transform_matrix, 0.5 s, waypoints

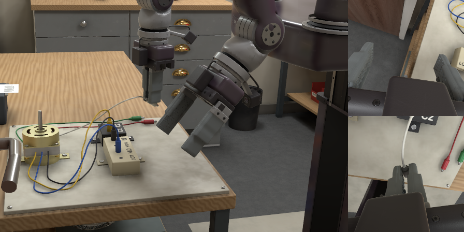R 353 -69 104, 0 0 -100, 36 -93 0, 10. L 378 244 134, 63 10 -77, 16 -99 0, 94. Base. Camera 605 1031 459, -25 -91 -33, -97 25 4
right matrix: 0.932 0.362 0.005 0.353 0.362 -0.932 0.000 -0.069 0.004 0.001 -1.000 0.104; gripper: 0.010
left matrix: 0.757 0.164 0.632 0.378 0.128 -0.986 0.104 0.244 0.641 0.002 -0.768 0.134; gripper: 0.094
base: 0.000 0.000 0.000

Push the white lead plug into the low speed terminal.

right matrix: 0.743 0.462 0.484 0.408 0.388 -0.887 0.252 0.039 0.545 0.000 -0.838 0.114; gripper: 0.000
left matrix: 0.757 0.164 0.632 0.378 0.127 -0.986 0.104 0.244 0.641 0.002 -0.768 0.134
